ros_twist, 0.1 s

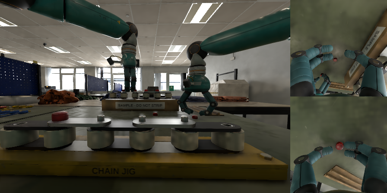R 575 -179 15, 0 0 -100, 71 71 0, 25, tips 0 -22 129, 12 20 130, -12 21 130. L 602 80 102, 0 1 -100, 96 27 1, 26, tips 0 22 130, 12 -21 131, -12 -20 131. Base. Camera 184 2 102, 100 3 -5, 3 -100 0

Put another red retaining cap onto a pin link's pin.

right_twist: {linear: {x: 0.000, y: -0.001, z: -0.036}, angular: {x: 0.00, y: 0.00, z: 0.00}}
right_gripper: {position: 0.026}
right_thumb: {thumb_x: 0.000, thumb_y: 0.000, thumb_z: 0.000}
right_index: {index_x: 0.000, index_y: 0.000, index_z: 0.000}
right_middle: {middle_x: 0.000, middle_y: 0.000, middle_z: 0.000}
left_twist: {linear: {x: 0.000, y: 0.000, z: 0.000}, angular: {x: 0.00, y: 0.00, z: 0.00}}
left_gripper: {position: 0.026}
left_thumb: {thumb_x: 0.000, thumb_y: 0.000, thumb_z: 0.000}
left_index: {index_x: 0.000, index_y: 0.000, index_z: 0.000}
left_middle: {middle_x: 0.000, middle_y: 0.000, middle_z: 0.000}
cmd_vel: {linear: {x: 0.000, y: 0.000}, angular: {z: 0.00}}
